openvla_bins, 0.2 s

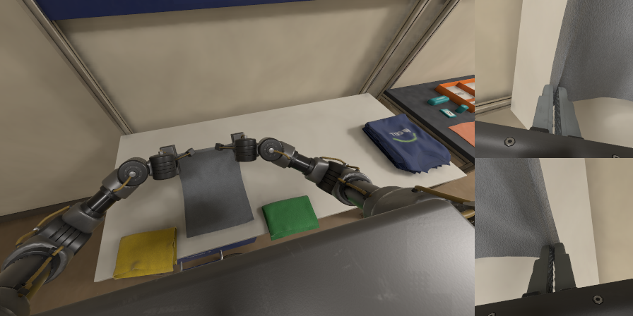R -9 -58 774, -18 -15 97, -18 -97 -18, 5. L -266 -5 736, -17 -15 97, 17 97 18, 5. Base. Head -14 54. Camera 1603, 0 -58 -81

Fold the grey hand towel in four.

129 135 123 127 128 128 12 129 135 123 127 128 128 13 128 128 128 128 128
